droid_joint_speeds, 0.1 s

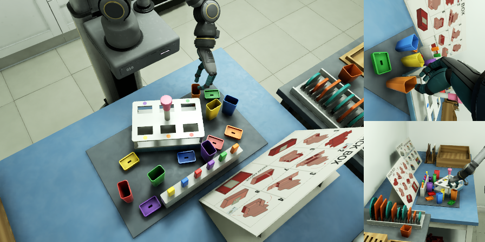R joints -59 11 -27 127 -59 43 76, 420 97 119, -5 -42 -91, 99 -11 0, 19, tips 13 24 105, 18 56 106, 3 54 105. Torso joints 545. Base. Camera 817 -258 785, -40 29 -87, 56 83 2

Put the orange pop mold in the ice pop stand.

[0.19, -0.32, -0.14, 0.36, -0.70, -0.94, -0.34, 0.81, 0.000, 0.001, -0.010, -0.010, -0.003, -0.010, 0.000, 0.010, -0.010, 0.000, 0.000, 0.000, 0.00]
